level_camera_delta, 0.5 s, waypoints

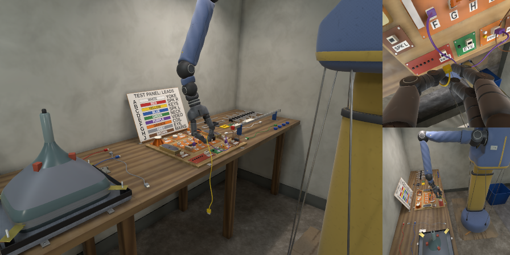R 79 407 1141, 33 92 -20, 90 -24 37, 0, tips 0 -12 175, 15 19 179, -15 -3 173. Base. Camera 1232, 0 29 96, 100 0 0

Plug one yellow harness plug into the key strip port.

R501499506500500500500t500523487i500475489m500492496 B500500500
